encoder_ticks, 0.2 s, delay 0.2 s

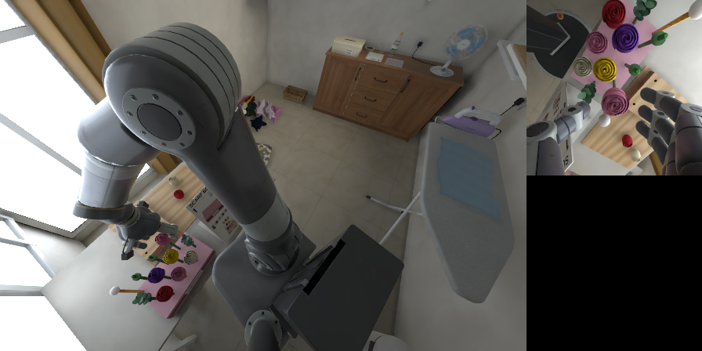R joints -13 12 26 128 -20 47 -17, 386 247 1050, 1 1 -100, 66 75 2, 77, tips 0 -51 176, 30 49 178, 0 49 178, -30 49 178. Torso joints 837. Base. Camera -9 106 1695, 41 -40 -82, -70 -71 0
1900,2187,2342,3499,1817,2585,1858,77,0,-51,176,30,49,178,0,49,178,-30,49,178,837,0,0,2048

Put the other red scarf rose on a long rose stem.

1951,2200,2318,3427,1806,2655,1750,80,0,-53,176,30,50,178,0,51,178,-30,50,178,837,0,0,2048
